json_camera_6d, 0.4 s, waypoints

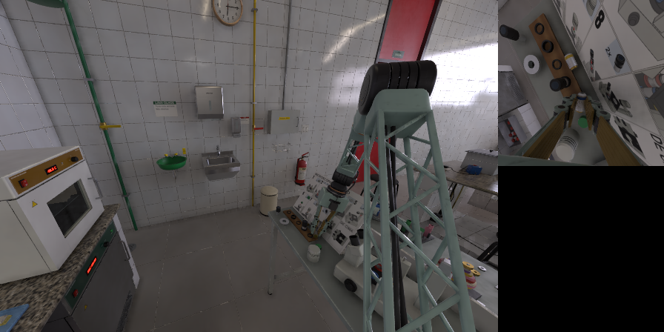R 373 353 914, -26 91 32, 93 32 -16, 23. Base. Camera 713, 0 -93 -37
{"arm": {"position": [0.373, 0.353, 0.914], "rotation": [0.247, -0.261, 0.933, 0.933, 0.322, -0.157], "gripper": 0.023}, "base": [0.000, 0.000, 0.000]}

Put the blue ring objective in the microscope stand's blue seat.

{"arm": {"position": [0.352, 0.335, 0.892], "rotation": [-0.182, -0.269, 0.946, 0.958, 0.171, 0.232], "gripper": 0.014}, "base": [0.000, 0.000, 0.000]}
